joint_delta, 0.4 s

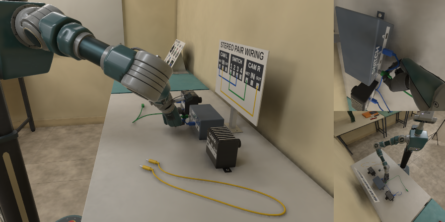R joints 28 72 -64 109 -157 33 37, 534 -298 54, 91 35 -21, -10 -29 -95, 0, tips 29 47 120, 23 70 127, 5 40 64, -10 38 59, -21 38 54. Torso joints 737. Base. Camera -256 -862 463, 72 59 -37, 64 -77 0

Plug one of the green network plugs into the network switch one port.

R503499499495507498494500t500502499i500496499m500500500r499500501l501500501 B500500500
